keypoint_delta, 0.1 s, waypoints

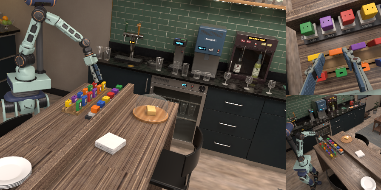R -256 707 1911, 42 90 -12, -27 0 -96, 55. Base. Camera 842, 5 39 92, 99 -12 0

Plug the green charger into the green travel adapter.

R451515510491504503491504503 B500500500
